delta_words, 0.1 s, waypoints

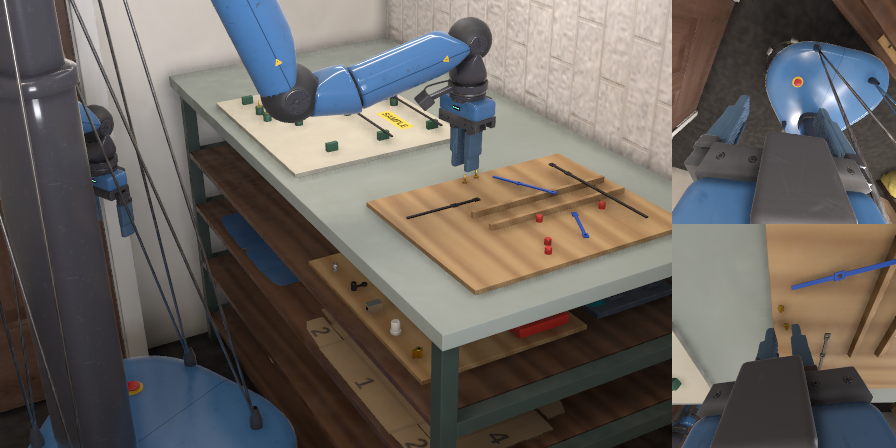R 208 678 1528, 0 100 0, 59 0 -81, 22. L -504 880 1722, 0 100 0, 79 0 -62, 94. Base. Camera 1508, -2 46 89, 100 4 0

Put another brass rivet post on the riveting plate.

R right 2 down 1 near 1 tipaway 0 L right 0 B500500500
